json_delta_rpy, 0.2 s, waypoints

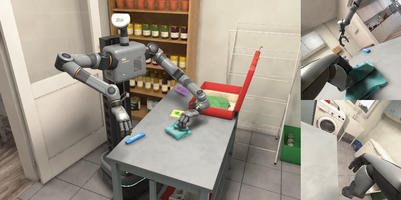R 564 -383 987, -1 -1 -100, 98 -18 0, 56, tips 16 11 124, 27 83 125, 6 83 124, -16 84 121. L 590 45 847, -1 -51 -86, 2 86 -51, 0, tips 17 -43 121, 25 -60 125, 6 -59 125, -13 -52 121. Base. Camera 1565 -1035 1748, -69 58 -44, 65 76 -2

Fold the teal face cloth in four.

{"right": {"position": {"x": 0.0, "y": 0.0, "z": -0.1}, "grip": 0.58, "thumb": {"thumb_x": 0.1, "thumb_y": -0.2, "thumb_z": 0.0}, "index": {"index_x": 0.4, "index_y": -0.5, "index_z": 0.0}, "middle": {"middle_x": 0.0, "middle_y": 0.2, "middle_z": 0.0}, "ring": {"ring_x": -0.3, "ring_y": -0.3, "ring_z": 0.0}}, "left": {"position": {"x": 2.4, "y": 2.7, "z": 1.6}, "rotation": {"roll": 0.2, "pitch": 0.1, "yaw": 0.0}, "grip": 0.03, "thumb": {"thumb_x": 0.0, "thumb_y": 7.5, "thumb_z": 1.5}, "index": {"index_x": 0.0, "index_y": 1.5, "index_z": -1.5}, "middle": {"middle_x": 0.0, "middle_y": -0.5, "middle_z": -1.0}, "ring": {"ring_x": -1.0, "ring_y": -7.2, "ring_z": -0.5}}}
